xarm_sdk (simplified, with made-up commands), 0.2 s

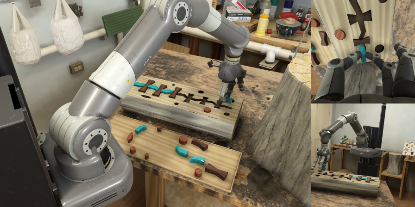R 737 144 172, 5 2 -100, 94 35 6, 9, tips 0 -16 176, 30 95 176, 0 16 177, -30 103 173. Base. Camera -34 -510 794, 43 70 -57, 85 -52 0
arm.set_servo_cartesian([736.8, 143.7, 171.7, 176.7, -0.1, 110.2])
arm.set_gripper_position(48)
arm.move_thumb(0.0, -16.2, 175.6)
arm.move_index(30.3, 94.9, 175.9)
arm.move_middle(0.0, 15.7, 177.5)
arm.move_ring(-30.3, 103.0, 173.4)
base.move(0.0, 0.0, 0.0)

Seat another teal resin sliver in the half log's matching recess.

arm.set_servo_cartesian([745.8, 141.3, 160.4, 176.4, -0.2, 114.6])
arm.set_gripper_position(0)
arm.move_thumb(0.0, -8.3, 172.0)
arm.move_index(30.3, 95.1, 175.9)
arm.move_middle(0.0, 2.6, 171.6)
arm.move_ring(-30.3, 107.9, 170.0)
